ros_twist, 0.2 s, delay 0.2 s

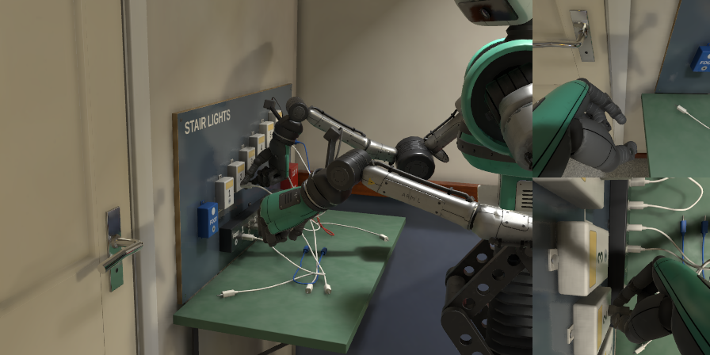R 613 -108 1015, 64 52 -56, -18 -61 -77, 0, tips 11 37 124, 16 57 127, 6 45 63, -10 43 56, -22 42 51. L 402 313 1032, 16 -57 -81, -96 -28 0, 14, tips 15 -26 124, 15 -67 126, 7 -43 74, -10 -40 66, -21 -39 60. Base. Camera 102 1349 1389, 29 -93 -23, -95 -30 1

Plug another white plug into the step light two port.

right_twist: {linear: {x: -0.033, y: -0.009, z: -0.004}, angular: {x: 0.00, y: 0.00, z: 0.00}}
right_gripper: {position: 0.000}
right_thumb: {thumb_x: 0.000, thumb_y: 0.000, thumb_z: 0.000}
right_index: {index_x: 0.000, index_y: 0.000, index_z: 0.000}
right_middle: {middle_x: 0.000, middle_y: 0.000, middle_z: 0.000}
right_ring: {ring_x: 0.000, ring_y: 0.000, ring_z: 0.000}
right_little: {little_x: 0.000, little_y: 0.000, little_z: 0.000}
left_twist: {linear: {x: 0.000, y: 0.000, z: 0.000}, angular: {x: 0.00, y: 0.00, z: 0.00}}
left_gripper: {position: 0.014}
left_thumb: {thumb_x: 0.000, thumb_y: 0.000, thumb_z: 0.000}
left_index: {index_x: 0.000, index_y: 0.000, index_z: 0.000}
left_middle: {middle_x: 0.000, middle_y: 0.000, middle_z: 0.000}
left_ring: {ring_x: 0.000, ring_y: 0.000, ring_z: 0.000}
left_little: {little_x: 0.000, little_y: 0.000, little_z: 0.000}
cmd_vel: {linear: {x: 0.000, y: 0.000}, angular: {z: 0.00}}
